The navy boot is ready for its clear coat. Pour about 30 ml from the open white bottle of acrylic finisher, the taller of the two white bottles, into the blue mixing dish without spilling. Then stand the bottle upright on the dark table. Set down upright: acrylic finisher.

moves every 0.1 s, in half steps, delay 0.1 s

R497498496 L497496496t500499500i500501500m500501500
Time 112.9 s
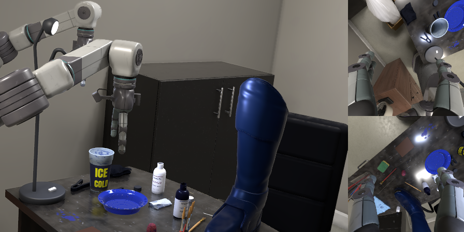C514 R469613607500600500483500598126t500425646i512574647m488574647e419570525 L423597728500600500517500402126t500575645i512426647m488426647e341580748

L506498499502500498500t500494500i500506500m500506500
L520500500503498495500t500488500i500512500m500512500e522504497
L537506500503494493500t500489500i500512500m500512500e534508497
L551512501506492491500t500490500i500511500m500511500e540508496
L564516495509490484500t500493500i500511500m500511500
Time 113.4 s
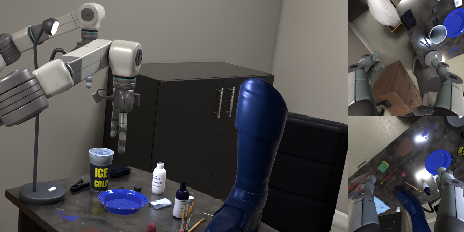C514 R469613607500600500483500598126t500425646i512574647m488574647e419570525 L429598728504600502520501402107t500563646i512439647m488439647e344581748

L574522484510488480500t500495500i500511500m500511500
L576526474511486475500t500495500i500511500m500511500
L575532466513484473500t500494500i500504500m500504500
L569534461513484473500t500492500i500504500m500504500
L565536458513484475500t500491500i500503500m500503500
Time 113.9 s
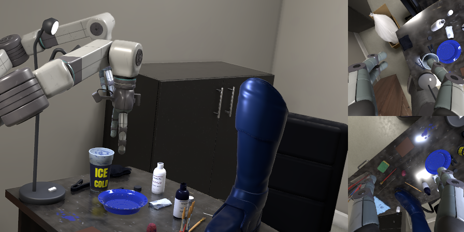C514 R469613607500600500483500598126t500425646i512574647m488574647e419570525 L450606723523596514534506406085t500554646i512452647m488452647e352581745

L562538452513484473500t500499500i500504500m500504500e540504485
L559540449513484473500t500491500i500512499m500512499
L556544447513484473500t500499500i500501500m500501500
L552542448513484473500t500494500i500503500m500503500
L552550446513484473500t500501499i500495500m500495500
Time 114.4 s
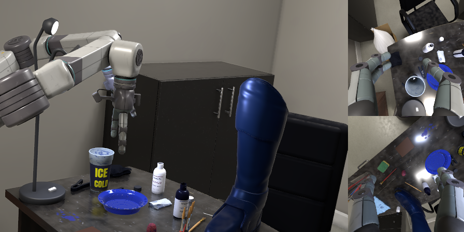C514 R469613607500600500483500598126t500425646i512574647m488574647e419570525 L468618711542586530549506413070t500545646i512459647m488459647e362581741

L552552444513484475500
L552556444513484475500
L551564442511486475500t500501500
L549568449510486478500e573506440
L546572456510488480500e572512436
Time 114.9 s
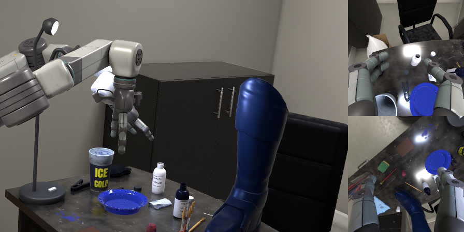C514 R469613606500600500483500598126t500425646i512574647m488574647e419570525 L485637695555568548564502423074t500546645i512455646m488455646e381580727

R498496498 L540570467507492484500
L531566481504494491500
L519548494
L510530500
L503514504
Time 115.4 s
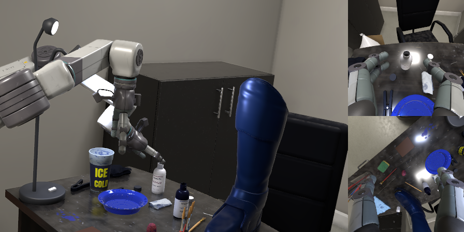C514 R469613606500600500483500598126t500425646i512574647m488574647e419570525 L493652690557562553568500427074t500546645i512455646m488455646e391584719

L498504502
hold
hold
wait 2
L498494498
L498492498
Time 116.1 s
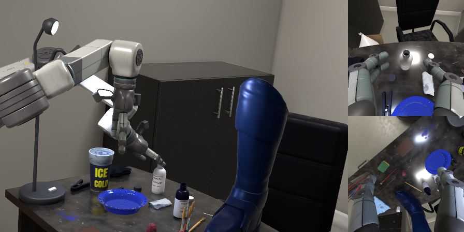C514 R469613606500600500483500598126t500425646i512574647m488574647e419570525 L493653691558562553568500426074t500546645i512455646m488455646e392585718

hold
hold
hold
L500506502t500495500i500505500m500505500
L503518505
L508532509t500495500i500505500m500505500
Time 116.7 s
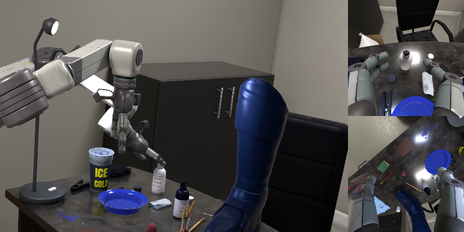C514 R469613606500600500483500598126t500425646i512574647m488574647e419570525 L493654691557562553568500426070t500544645i512457646m488457646e392586718

L510540510t500495500i500505500m500505500
L511548512t500495500i500505500m500505500
L513548514t500495500i500505500m500505500
L511542512t500495500i500505500m500505500
L510536510t500495500i500505500m500505500
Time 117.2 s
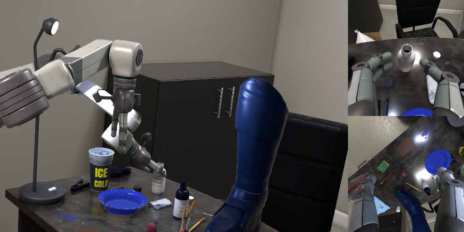C514 R469613606500600500483500598126t500425646i512574647m488574647e419570525 L497666694557562553568500427057t500537645i512464646m488464646e395592718

L508526507t500495500i500505500m500505500e512518489
L503516504t500495500i500505500m500505500e510512490
L500504502t500495500i500505500m500505500e507508492
Lt500495500i500505500m500505500
L498496500t500495500i500505500m500505500
